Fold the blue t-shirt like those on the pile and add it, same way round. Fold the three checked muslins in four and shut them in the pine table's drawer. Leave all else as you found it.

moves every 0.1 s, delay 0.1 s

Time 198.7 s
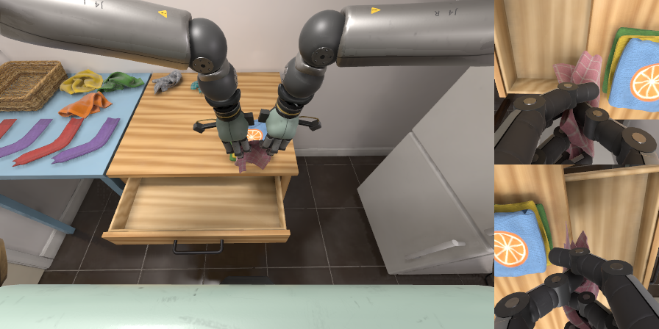C555 R518612348482598511499511401000t500497640i523485639m500512649r477489641e597523313 L497613348517598510499490599000t500505643i523510640m500487648r477506644e421514315 E500554

R501522492506502500500 L499521493507498499500
R500522493506502500500 L499521494507498499500
R500522494507502500500 L499522494507498500500e504510505
R501523494507501499500e498510504 L499523495508498500500e506511506
R501523495508501500500 L499522496508498500500e506512506
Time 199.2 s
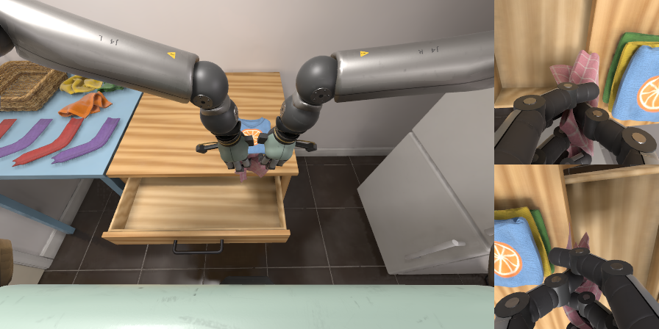C555 R518624345483596523496523403000t500497640i523485639m500512649r477489641e598529314 L497625345517596523496478597000t500505643i523510640m500487648r477506644e421519318 E500554

R501523496508502500500 L499522496508498500500e507515507
R501523496508502500500 L499523496508498500500e508516507
R501523496508502500500 L498523497508498500500e509516507
R501523496508502500500 L499523496509499500500e510517507
R502522498507502499500 L499522498508499499500e510518506
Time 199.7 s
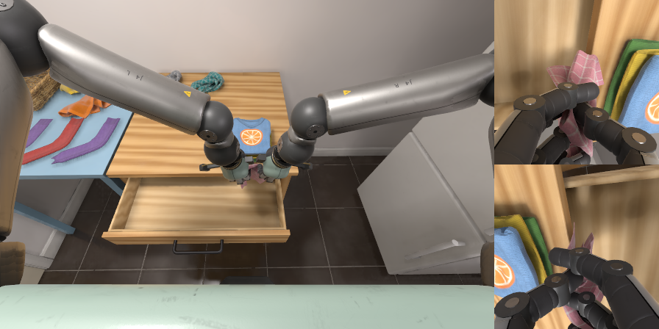C555 R518635344483592536494535407000t500497640i523485639m500512649r477489641e596536317 L497637344516592535494465594000t500505643i523510640m500487648r477506644e426526321 E500554

R502521503506502499500 L499521502507498499500
R501519508506502500500 L498519508506498500500
R501518512504501500500 L498517512504499500500
R502514512503501500500 L498514512503499500500
R502507507 L498507507
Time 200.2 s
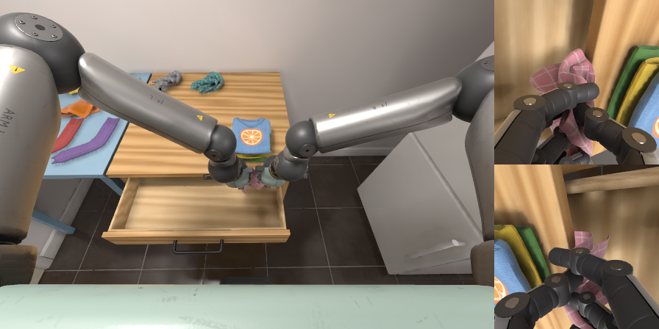C555 R517646348484587546492545411000t500497640i523485639m500512649r477489641e594545319 L497648348515587546492455589000t500505643i523510640m500487648r477506644e430535324 E500554

hold
hold
hold
hold
hold
R502495489495500499500 L498495489496501500500
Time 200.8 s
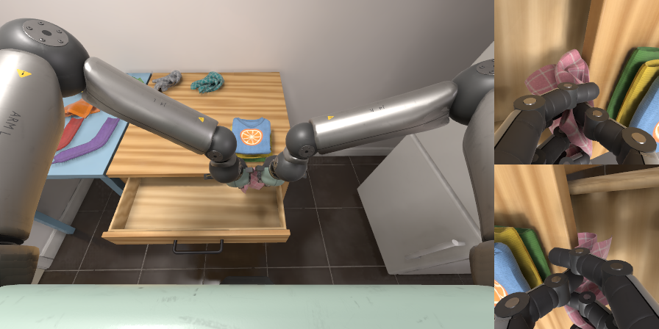C555 R518647349484587547492546412000t500497640i523485639m500512649r477489641e594547319 L497649349515587547492454588000t500505643i523510640m500487648r477505644e430537324 E500554

R502490479491499499500 L498489479492501500500
R502486477491499499500r500496498 L497485477491501499500
R502484480491499499500e504485497 L497484480491501500500
R502479490491499499500e505480496 L498479490492501500500
R502474499492499500500 L499474498493501500500
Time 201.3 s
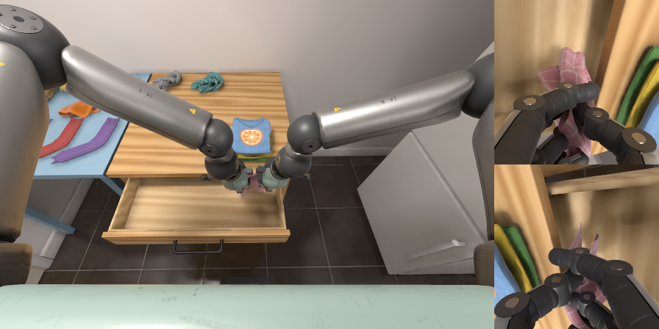C555 R518643341484592537494536407000t500497640i523485639m500512649r477489641e595541318 L497645341516592537493464593000t500505643i523510640m500487648r477505645e427532323 E500554

R502472502493500500500 L498471501494501500500e489479492
R501472502494500499500 L498471502494501500500e490480492
R500472504495499499500 L497472504494500500500e490483492
R498475507495499500500 L495475507495500500500
R495481513 L492480513
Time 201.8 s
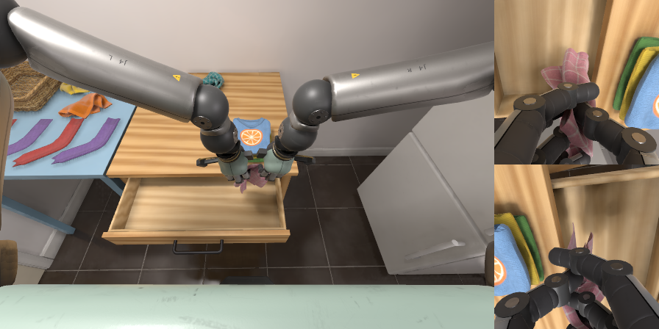C555 R517628341483596524497523403000t500497640i523485639m500512649r477489641e597531315 L497630341517596524496477597000t500505643i523510640m500487648r477505645e422521319 E500554

R491486519 L488485519
R489488523 L486487522
R488488523 L485488523
R489488522 L486488523
R490489522 L487488522
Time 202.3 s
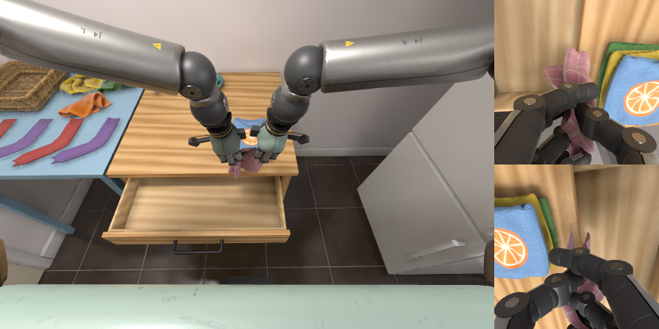C555 R512620351483596521497520402000t500497640i523485639m500512649r477489641e592528317 L492621351517596521497479598000t500505643i523510640m500487648r477505645e416518315 E500554

R491492523e482495505 L488491523e496498498
R493495525 L490495525e499500500
R495498526501501499500 L491497527501499499500e502503502
R496500526 L492499527
R496500527502501500500 L492499527502499500500
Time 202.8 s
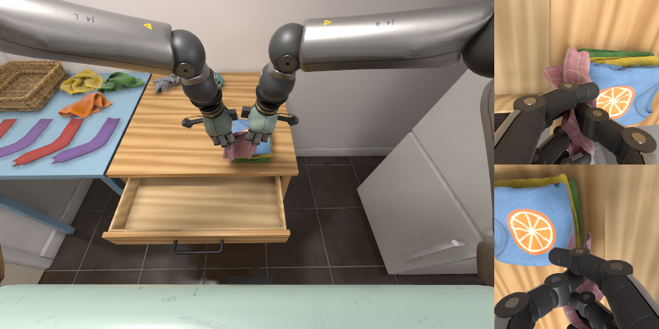C555 R507616364483596521497521402000t500497640i523485639m500512649r477489641e583526319 L486618364517596522496479598000t500505643i523510640m500487648r477505645e415517315 E500554

R496500527 L492499527
R496500527502501500500 L493499527502499500500
R496500526 L493499526
R498500515 L495499516
R501500505
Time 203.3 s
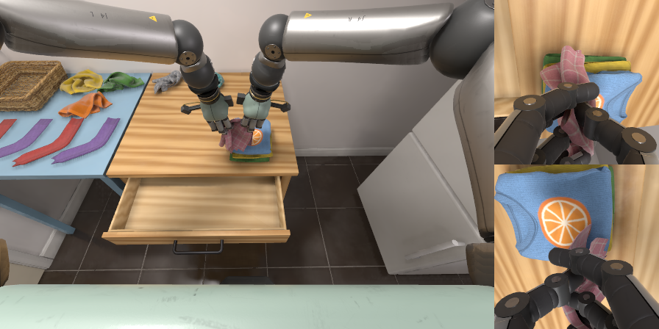C555 R503616379483596523497523403000t500497640i523485639m500512649r477489641e575528321 L483618379517596524496477597000t500505643i523510640m500487648r477505645e418520317 E500554

hold
hold
L498499500
B501504500
L498500500 B502513500
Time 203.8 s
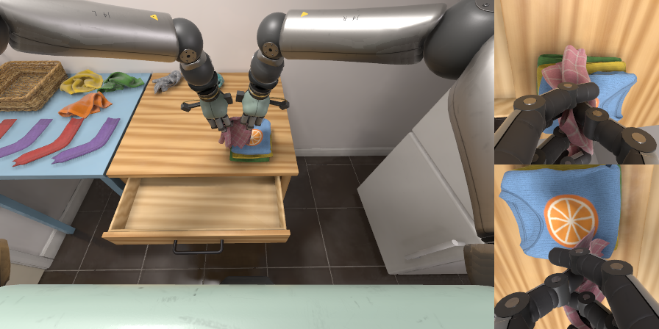C555 R503616381483596524497524403000t500497640i523485639m500512649r477489641e574528322 L483617380517596524496476597000t500505643i523510640m500487648r477505645e418520317 E500554

B504524500
B506534500
B508543501
R499501499500501499500 B509551501
B510557501
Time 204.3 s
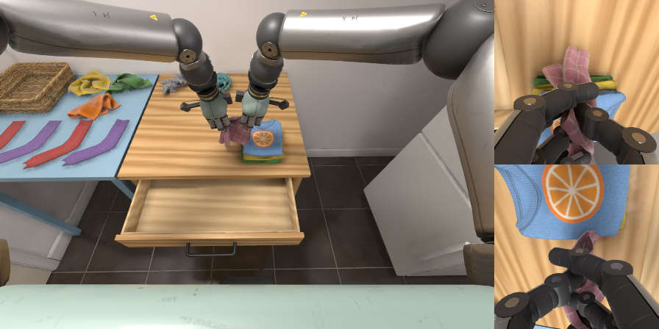C555 R503616381483596524497524403000t500497640i523485639m500512649r477489641e573528322 L482618380517596524496476597000t500505643i523510640m500487648r477505645e417520317 E500554

B511561501
B511564501
B511564500
B511564501
B511561501
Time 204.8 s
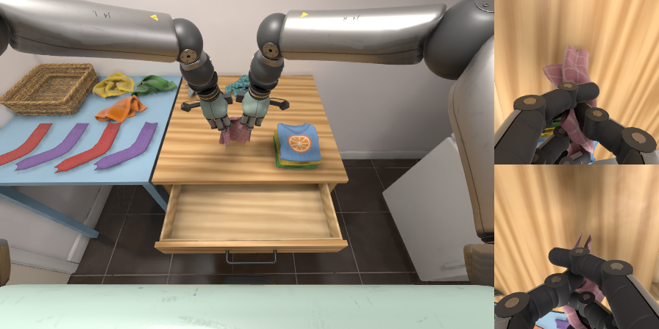C555 R503616380483596524497524403000t500497640i523485639m500512649r477489641e574528321 L483618380517596524496476597000t500505643i523510640m500487648r477505645e418520317 E500554

B510556501
B509549501
B508541501
B506533500
B504523500
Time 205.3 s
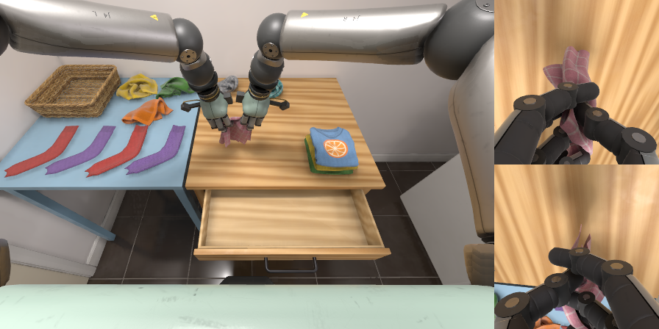C555 R504616380484596524497524403000t500497640i523485639m500512649r477489641e576528321 L483618380517596524496477597000t500505643i523510640m500487648r477505645e419520317 E500554

B502513500
hold
hold
hold
R502500500
